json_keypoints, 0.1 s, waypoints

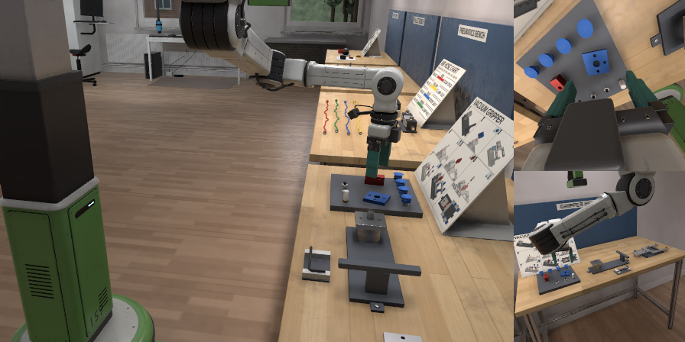R 711 256 115, 0 0 -100, -36 -93 0, 94. Base. Camera 583 -906 528, -16 92 -36, 98 18 2
{"arm": {"points": [710.9, 256.5, 234.8, 731.2, 309.4, 114.6, 690.3, 203.0, 114.9]}, "base": [0.0, 0.0, 0.000]}

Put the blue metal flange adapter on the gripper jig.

{"arm": {"points": [712.8, 255.2, 228.8, 732.9, 308.0, 108.5, 693.3, 201.1, 109.0]}, "base": [0.2, 0.0, 0.000]}
